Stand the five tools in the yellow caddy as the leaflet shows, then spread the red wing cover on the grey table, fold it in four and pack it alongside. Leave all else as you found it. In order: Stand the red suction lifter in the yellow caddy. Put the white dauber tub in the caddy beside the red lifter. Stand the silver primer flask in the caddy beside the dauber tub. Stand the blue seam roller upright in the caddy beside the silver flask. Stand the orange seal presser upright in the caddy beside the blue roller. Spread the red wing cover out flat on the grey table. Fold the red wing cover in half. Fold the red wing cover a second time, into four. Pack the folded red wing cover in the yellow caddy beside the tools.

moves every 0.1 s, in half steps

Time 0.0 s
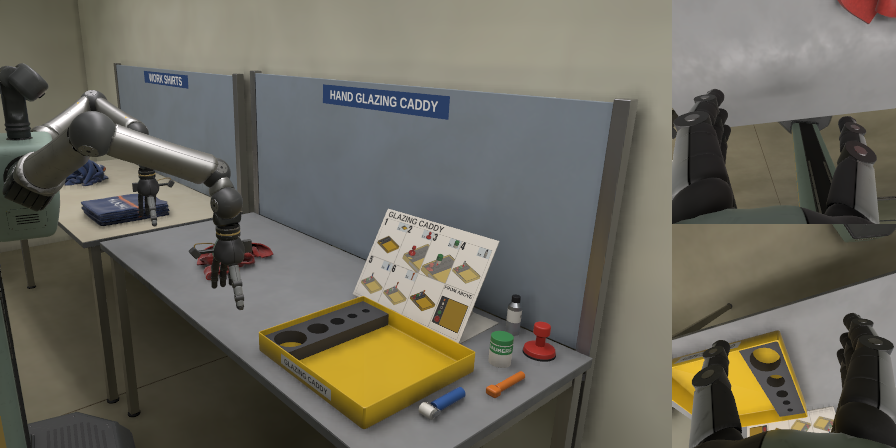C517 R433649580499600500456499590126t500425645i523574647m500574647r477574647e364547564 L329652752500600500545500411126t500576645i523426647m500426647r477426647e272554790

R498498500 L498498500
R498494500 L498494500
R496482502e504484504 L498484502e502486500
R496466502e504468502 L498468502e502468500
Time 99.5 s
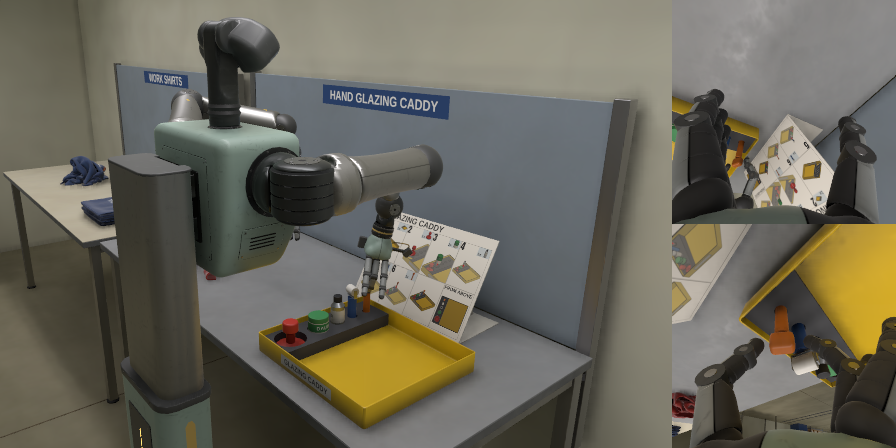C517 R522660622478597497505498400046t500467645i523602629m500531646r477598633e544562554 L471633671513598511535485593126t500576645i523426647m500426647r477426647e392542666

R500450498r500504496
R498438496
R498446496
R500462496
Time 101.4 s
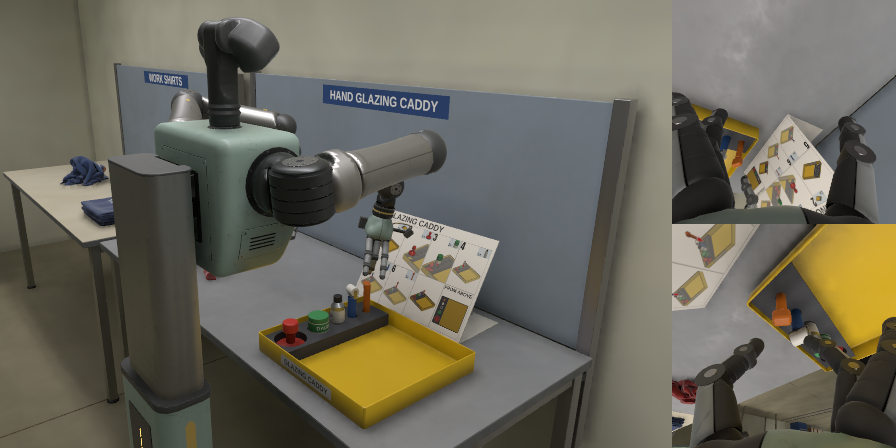C517 R522647622478597497505498400046t500467645i523602629m500531646r477602629e545554553 L471633671513598511535485593126t500576645i523399630m500426647r477399630e392542666

R498488496e493488507 L500488496e502492500
R498472496e493472507 L500472496e502476500
R498458496e493460505 L498456498e500464500
R498452496e493460505 L498450496500500500500e500460500
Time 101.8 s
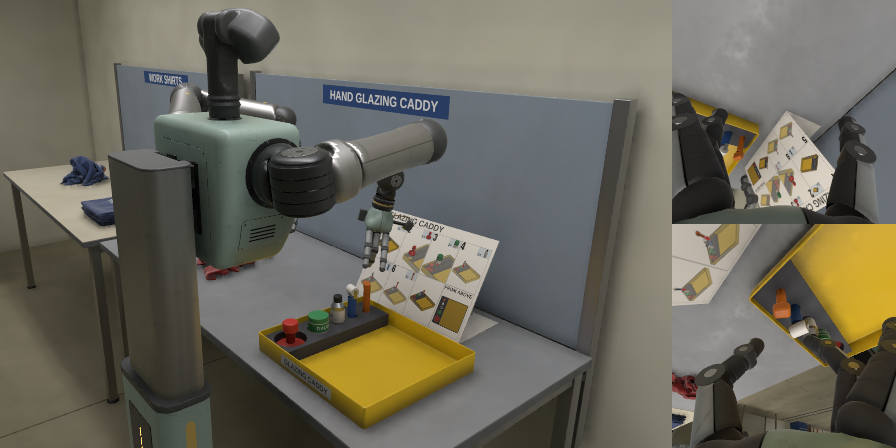C517 R522641622478597496505498400046t500467645i523602629m500531646r477602629e545548553 L471627672514598511535485593126t500576645i523399630m500426647r477399630e391538666

R500458496e493464505 L500458496e502462500
R500468496e495472506 L500468498e504468500
R500472496e495476506 L500470498500500500500e504472502
R500464496e495468508 L500464498e504464502
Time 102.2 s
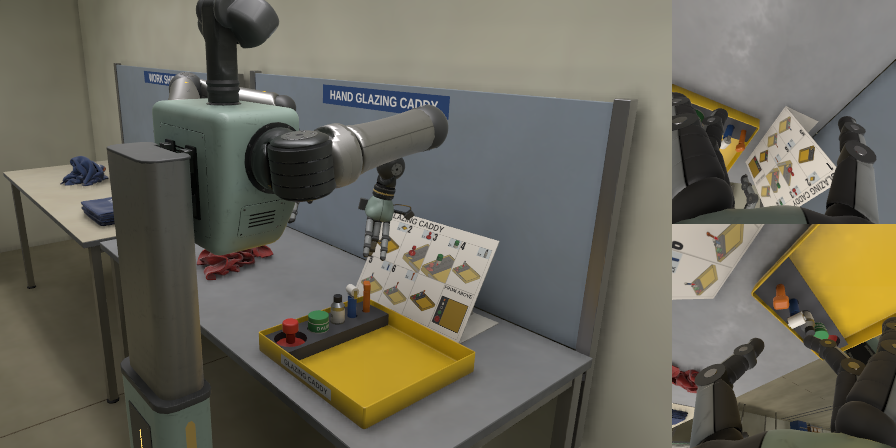C517 R522632622478597496505497400046t500467645i523602629m500531646r477602629e545541553 L472618672514598511535485593126t500576645i523399630m500426647r477399630e391531666

R498466496e493464507 L498466496e506460503
R498480496 L498480496e504474502
Le506490501
hold
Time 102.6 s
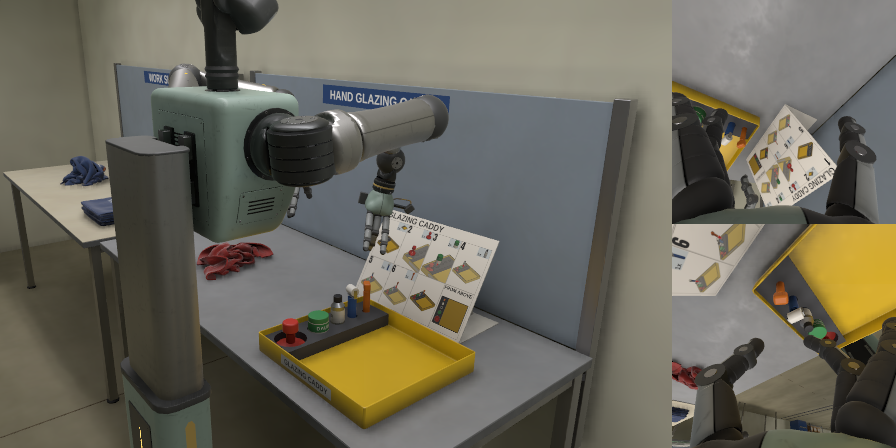C517 R522629622478597497505498400046t500467645i523602629m500531646r477602629e545536553 L471615671514598511535485593126t500576645i523399630m500426647r477399630e391525666

hold
hold
hold
B500502500
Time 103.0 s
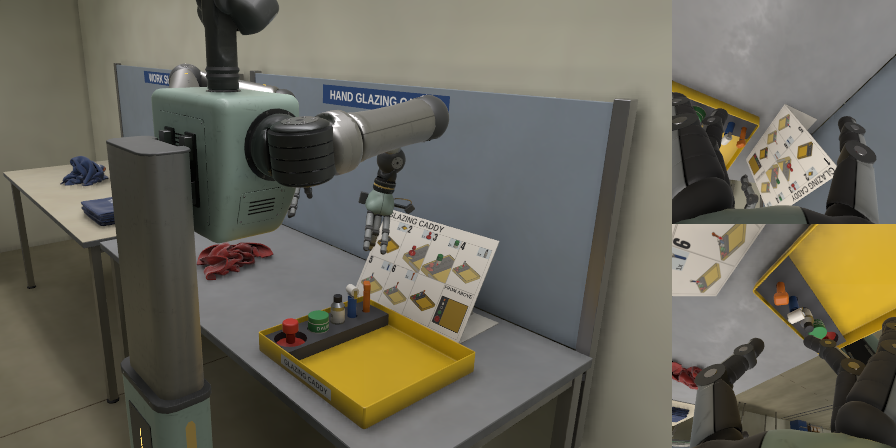C517 R522629622478597497505498400046t500467645i523602629m500531646r477602629e545536553 L471615672514598511535485593126t500576645i523399630m500426647r477399630e391525666

B500505500
B499510500
B499516500
B499521500
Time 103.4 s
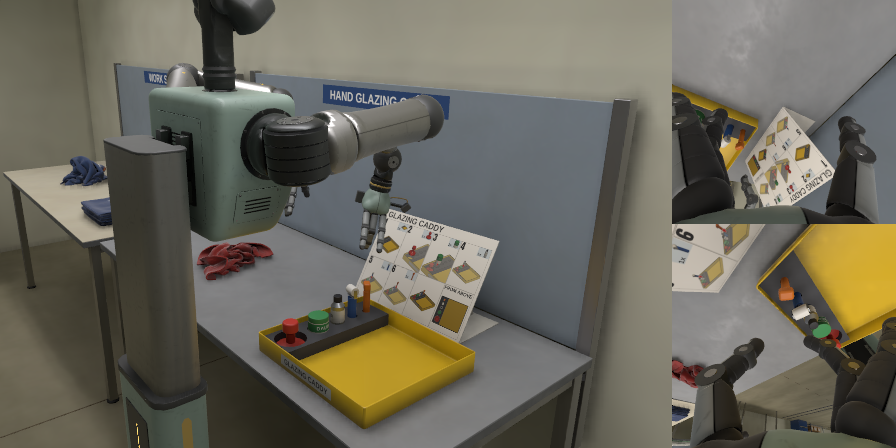C517 R519629625478597497505498400046t500467645i523602629m500531646r477602629e542536556 L468615675514598511535485593126t500576645i523399630m500426647r477399630e388525669

B499525500
B498529500
B498534500
B498538500
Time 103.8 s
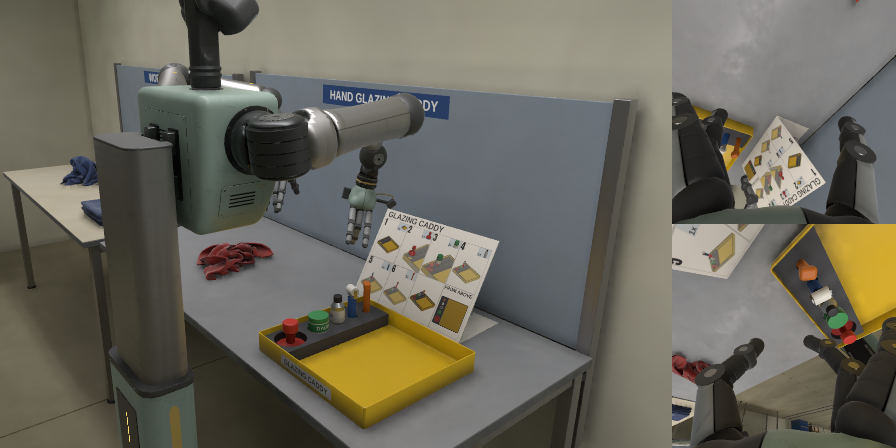C517 R509629636478597497505498400046t500467645i523602629m500531646r477602629e534536565 L459615685514598511535485593126t500576645i523399630m500426647r477399630e380525679

B497542500
B497545500
B497548500
B497552500
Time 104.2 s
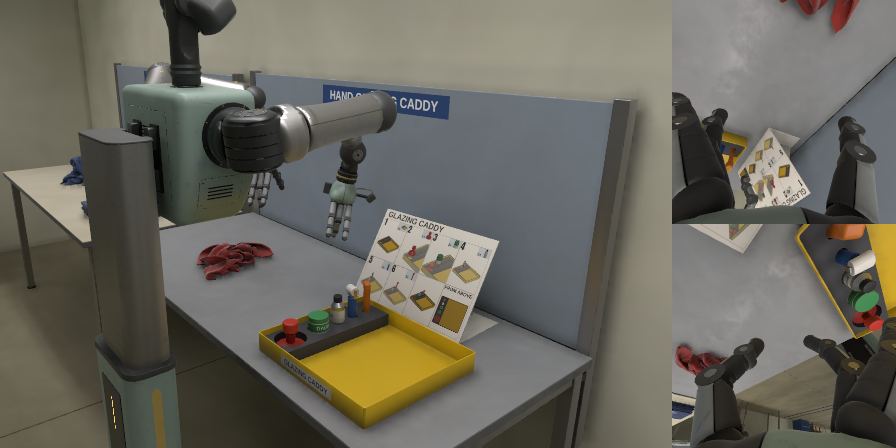C517 R497629649478597497505498400046t500467645i523602629m500531646r477602629e521536580 L447615698514598511535485593126t500576645i523399630m500426647r477399630e367525693

B497555500
B497557500
B497558500
B497560500
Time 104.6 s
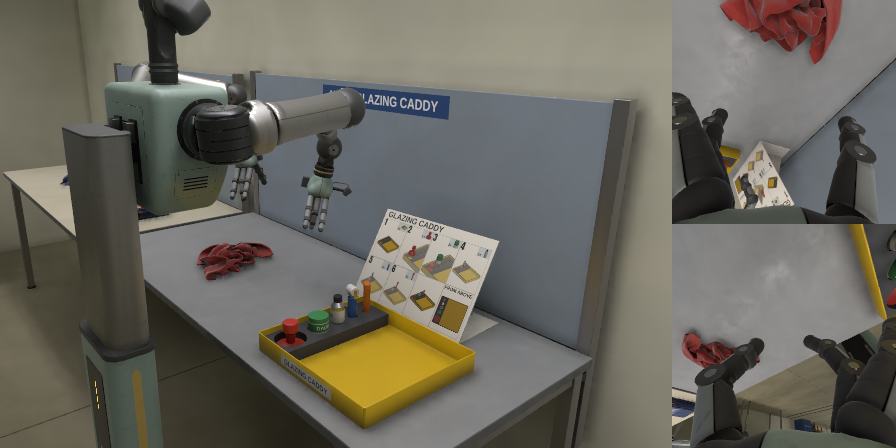C517 R480629667478597496505498400046t500467645i523602629m500531646r477602629e504536598 L430615717514598511535485593126t500576645i523399630m500426647r477399630e350525712

B496562500
B496564499
B496564499
B497564500
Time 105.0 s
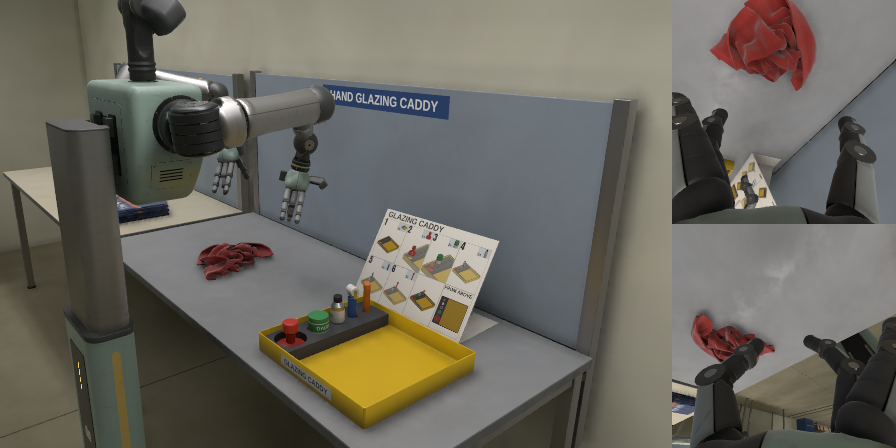C517 R462629687478597497505498400046t500467645i523602629m500531646r477602629e485536618 L411615737514598511535485593126t500576645i523399630m500426647r477399630e331525732

B496564501
B496563500
B496562499
B497561500
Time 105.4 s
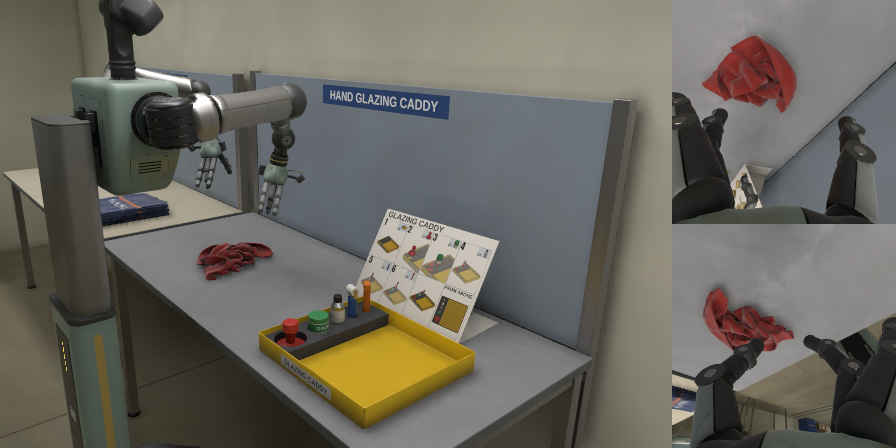C517 R443629708478597497505498400046t500467645i523602629m500531646r477602629e466536639 L392615758514598511535485593126t500576645i523399630m500426647r477399630e312525753

B497559500
B497557500
B497555500
B497551500
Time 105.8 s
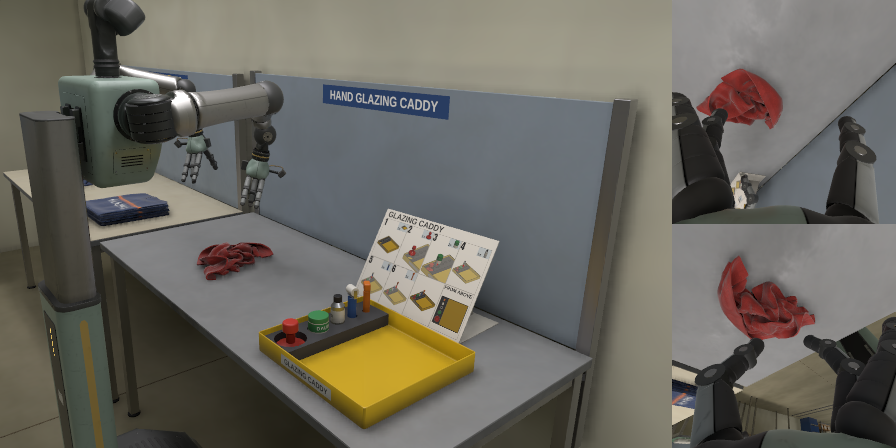C517 R424629729478597496505497400046t500467645i523602629m500531646r477602629e449536658 L373615779514598511535485593126t500576645i523399630m500426647r477399630e295525772

B497549500
B497546500
B497542500
B498538500
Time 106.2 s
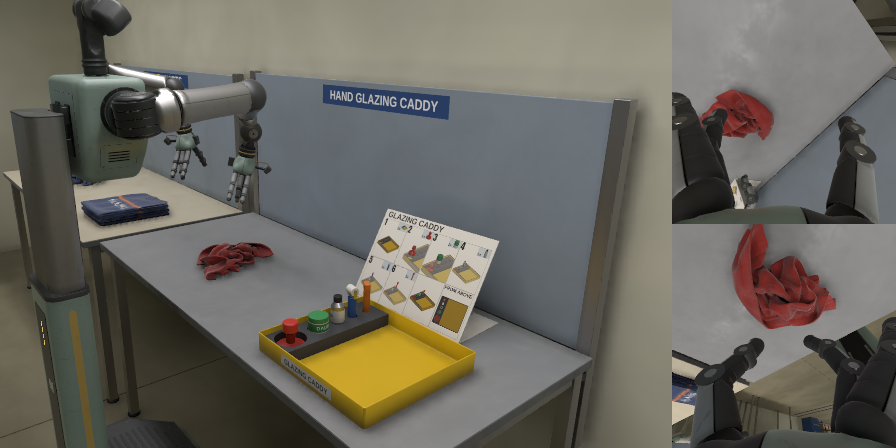C517 R410629743478597497505498400046t500467645i523602629m500531646r477602629e435536673 L360615793514598511535485593126t500576645i523399630m500426647r477399630e282525787

B498535500
B498530500
B499526500
B499521500
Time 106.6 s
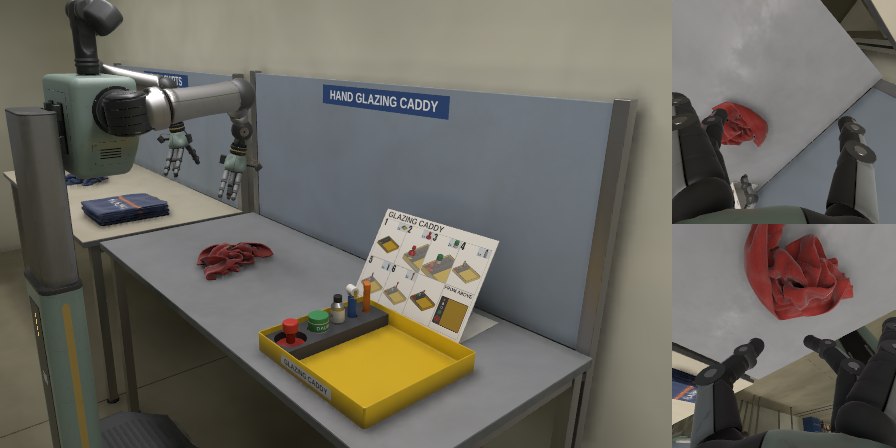C517 R403629752478597496505497400046t500467645i523602629m500531646r477602629e426536683 L352615802514598511535485593126t500576645i523399630m500426647r477399630e272525797

B499516500
B499511500
B500506500
hold
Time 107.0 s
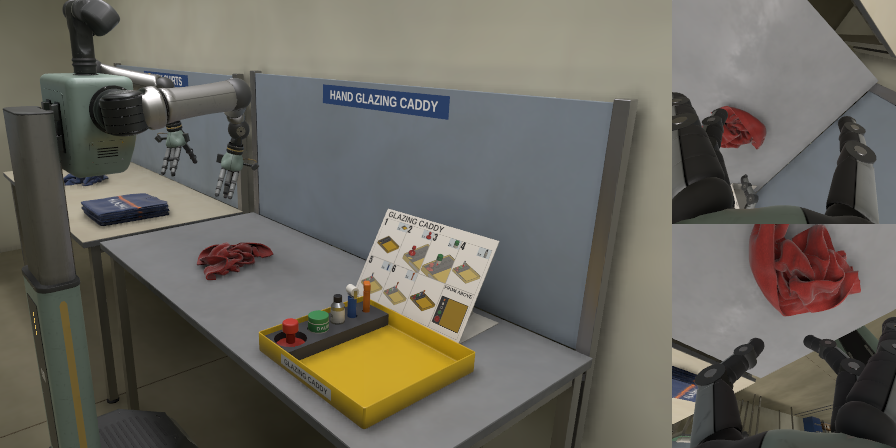C517 R399629756478597497505498400046t500467645i523602629m500531646r477602629e423536687 L349615806514598511535485593126t500576645i523399630m500426647r477399630e269525801

hold
R508504483500510498500t500499500m500502500 L507504487500502500500t500499500m500501500
R515512469499522494500t500498500 L516514477500504500500t500496500m500505500
R527522448499538488500 L530526461502508502500t500492500m500508500
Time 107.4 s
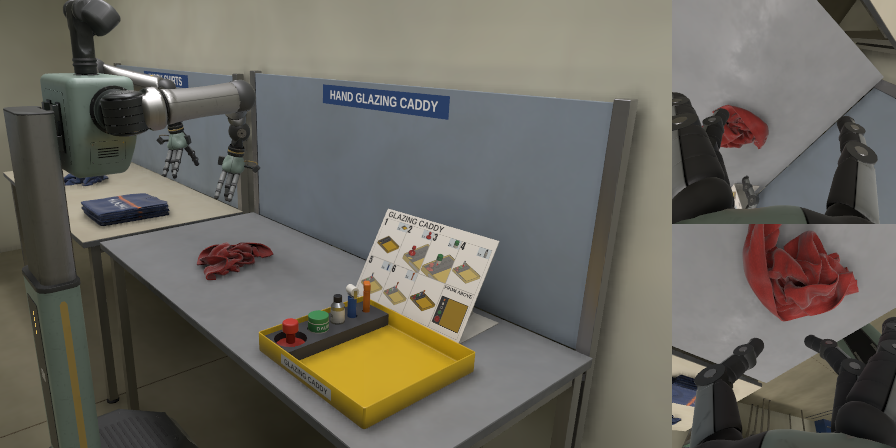C517 R401630753480598498497497400047t500467645i523602629m500532646r477602629e426537683 L351617803514598510536485592126t500574645i523399630m500428647r477399630e271525801

R539530431499552486500 L541534448502510502500t500490500m500510500
R548536418500560484500 L550542437502512502500t500489500m500510500
R551534413502564484500 L555546431500514502500t500491500m500511500e594502501
R549534412504566484500 L555548431500514502500t500492500m500511500
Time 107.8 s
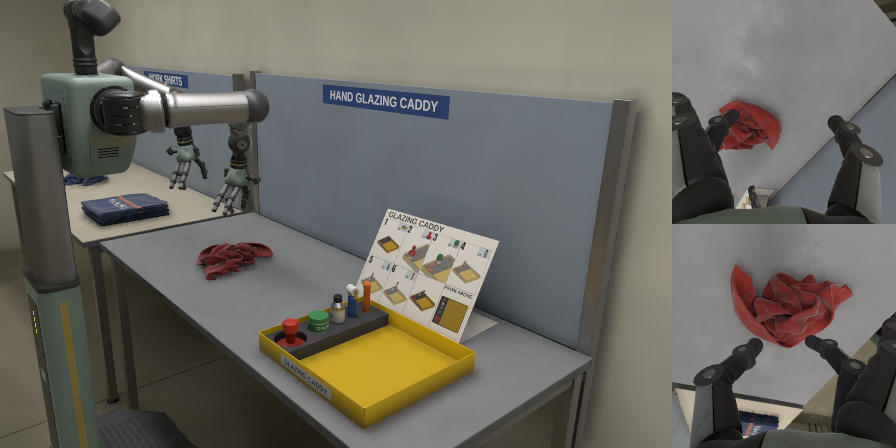C517 R413639735494600505449501414049t500466645i523602629m500532646r477602629e437542667 L363627789512599510546485588102t500562646i523399630m500442647r477399630e288525802

R546536416504566484500 L553546435502514502500t500494500m500511500
R544538422504562484500 L553546435502514502500t500494500m500511500
R541538428505556486500 L555548433500514502500t500494499m500511500
R529530447505542490500 L555546433500514502500t500493499m500511500e597526475
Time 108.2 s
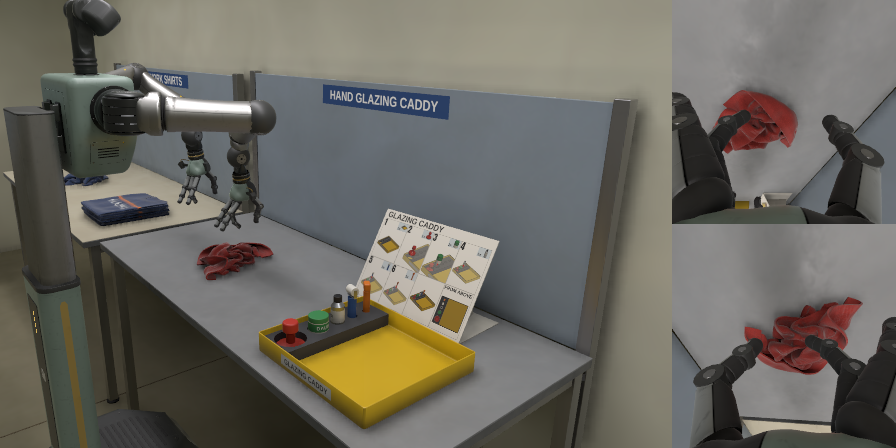C517 R422646720507599509420510441049t500466645i523602629m500532646r477602629e444548651 L374637777511599510554486583085t500556646i523399630m500453647r477399630e310529800

R517522466503526494500 L553546435502514502500t500492499m500511500e591522471
R508510483502512496500e503500490 L550542439502514500500t500491500m500511500
L546540444500512500500t500491500m500505500
R498498500 L532528459500510500500t500491500m500505500
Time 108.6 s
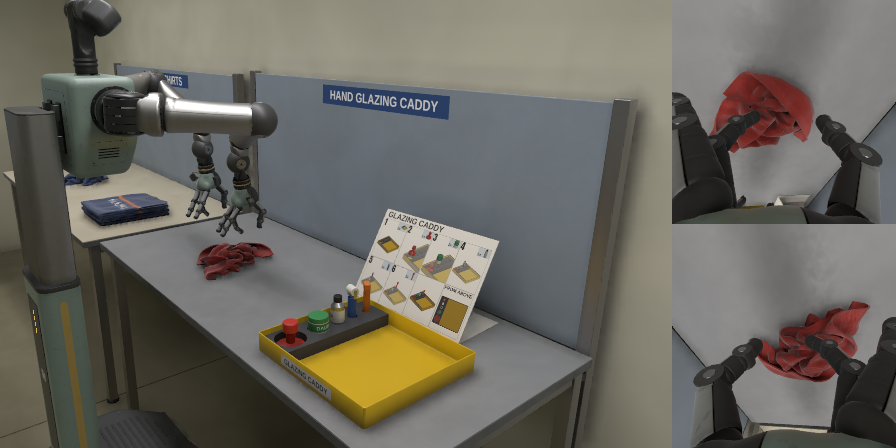C517 R425649716511599509413514452049t500466645i523602629m500532646r477602629e445549647 L387648762511599509563486576064t500546645i523399630m500465647r477399630e328534793

L519518474500506500500t500491500
L507506487500502500500t500491500
L500500496t500498500m500505499
Lt500490499i500501501m500517496r500501501
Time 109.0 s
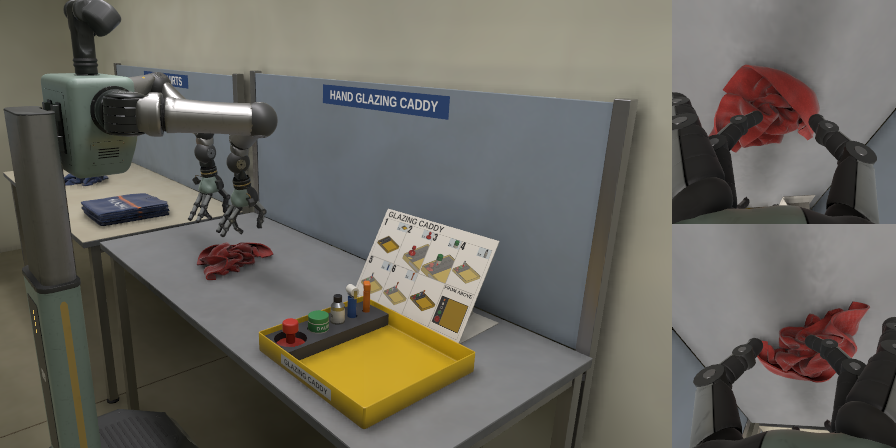C517 R425650716511599509413514452049t500466645i523602629m500532646r477602629e445549647 L389649760511599509565486575053t500539645i523399631m500469646r477399631e333537791

Lt500498500i500499499m500499500r500499499
Lm500498500
Lt500499500i500498498m500491502r500498498
R498498500 L496500500
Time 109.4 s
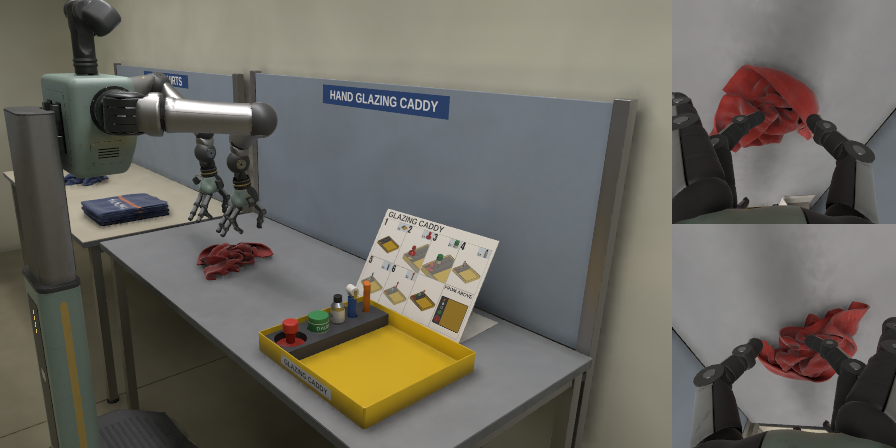C517 R425650716511599509413514452049t500466645i523602629m500532646r477602629e445549647 L389649760511599509565486575049t500536645i523400631m500469646r477400631e332537791

R498498502 L496500502i500497497r500497497
hold
hold
hold
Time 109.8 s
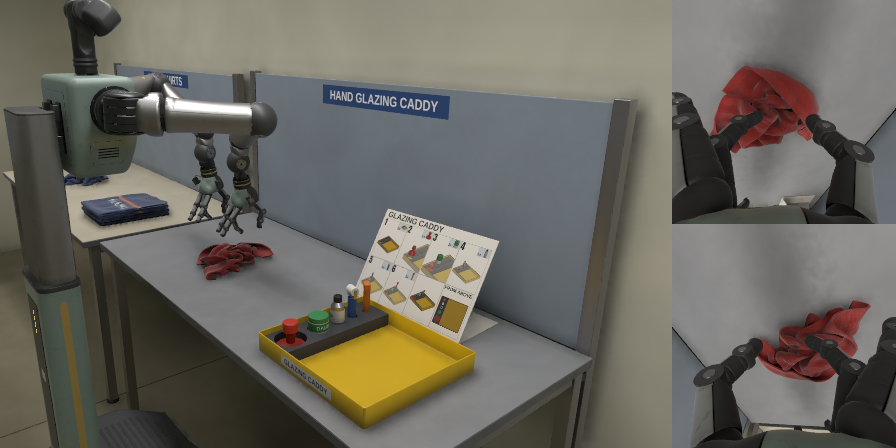C517 R425650716511599509413514452049t500466645i523602629m500532646r477602629e445549648 L388650761511599509565486575050t500535645i523399631m500467647r477399631e332537791

L491496511
L481494528500498500500
L467492551500496498500
R494498501500502500500t500501500m500499500 L455490572500494498500
